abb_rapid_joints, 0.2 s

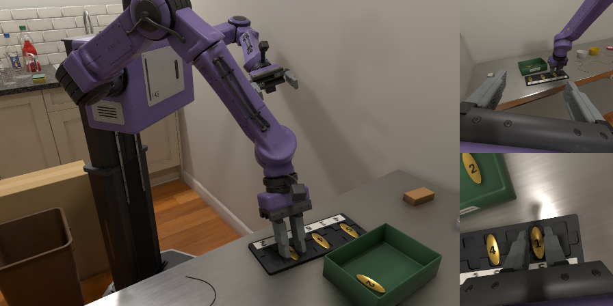R joints 127 4 3 91 125 30 74, 597 -298 21, 28 -25 -93, -67 -74 0, 27. L joints 131 77 38 143 -48 12 114, 446 85 241, 58 -80 -13, -80 -54 -25, 94. Torso joints 762. Camera 714 -847 501, -37 82 -43, 92 40 -3
T_ROB_R: MoveAbsJ [127.0,3.7,3.3,91.1,125.2,30.4,73.7], vmax, fine, tool0;
T_ROB_R: g_MoveTo 26.8;
T_ROB_L: MoveAbsJ [130.5,77.1,37.7,142.6,-47.9,12.0,114.1], vmax, fine, tool0;
T_ROB_L: g_MoveTo 94.0;
Set_torso [761.8];

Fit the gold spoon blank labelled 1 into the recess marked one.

T_ROB_R: MoveAbsJ [126.9,3.7,3.3,91.0,125.2,30.5,73.6], vmax, fine, tool0;
T_ROB_R: g_MoveTo 0.0;
